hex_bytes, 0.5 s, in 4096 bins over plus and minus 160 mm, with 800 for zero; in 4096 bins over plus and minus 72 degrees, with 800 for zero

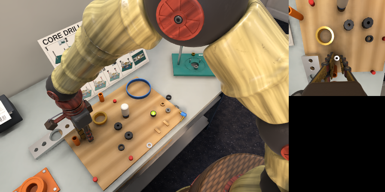R -217 667 345, 0 100 0, 69 0 -72, 18. Camera 700, -1 78 62, 100 1 0

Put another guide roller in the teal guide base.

83A7FD6F47FC802800EC5
